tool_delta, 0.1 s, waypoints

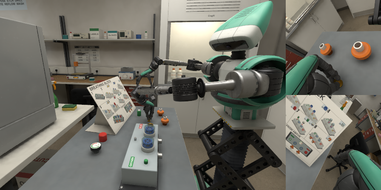R 16 245 1141, 0 100 0, -99 0 11, 96, tips 15 -12 123, 21 106 124, 4 106 125, -13 107 122, -28 104 102. L 46 408 871, 0 100 0, -63 0 -77, 1, tips 15 -37 124, 24 -52 126, 7 -54 126, -10 -40 61, -21 -40 55. Base. Camera 438, 0 28 96, 100 -1 0

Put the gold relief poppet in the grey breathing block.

R501500499t500500500 L527534458500500500499t500493498i499503499m500504498r500499498l500500498 B500500500
